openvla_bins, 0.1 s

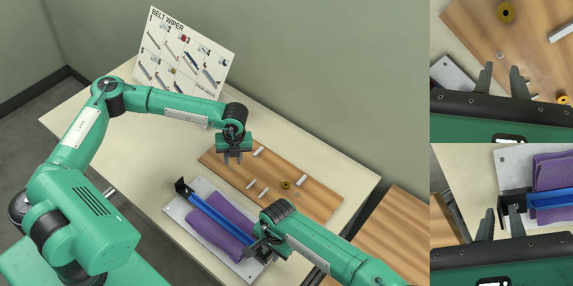R 155 305 1116, 2 62 78, -75 -50 42, 23. L 58 57 1320, 1 62 79, 100 -5 2, 29. Base. Camera 1131, -1 -62 -79

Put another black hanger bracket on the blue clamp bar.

128 122 122 128 128 128 65 127 133 135 128 128 128 66 128 128 128
